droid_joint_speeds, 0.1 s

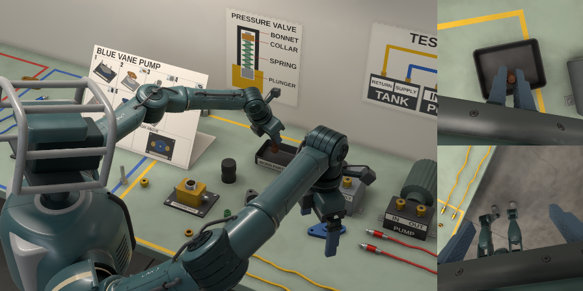R joints 137 27 -122 69 -49 99 -146, 504 -202 402, 0 0 -100, 0 -100 0, 110. L joints 91 41 -112 42 94 -50 26, 683 477 96, 45 18 -88, 36 -93 -1, 11. Torso joints 423. Base. Camera 48 -1073 1363, 22 76 -61, 96 -29 -1

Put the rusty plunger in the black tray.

[0.00, 0.00, 0.00, -0.01, 0.00, 0.00, 0.00, 0.00, -0.11, -0.01, 0.02, -0.03, -0.01, 0.09, 0.00, 1.00, -0.001, 0.000, 0.000, 0.00]
